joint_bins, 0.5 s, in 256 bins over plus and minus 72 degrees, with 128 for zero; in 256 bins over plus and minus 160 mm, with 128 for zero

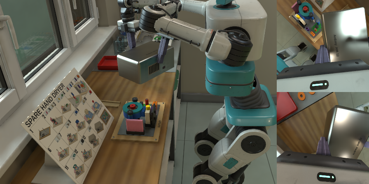R joints 94 33 -81 82 -84 102 -5, 508 -173 210, -7 5 -100, -82 56 9, 0. L joints 107 -9 -92 95 96 -99 157, 352 -72 207, 24 21 -95, 81 -58 8, 0. Torso joints 314. Base. Camera 163 1180 764, 21 -84 -50, -98 -20 -8

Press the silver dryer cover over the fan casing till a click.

128 128 128 128 128 128 128 1 128 128 128 128 128 128 128 0 128 128 128 129
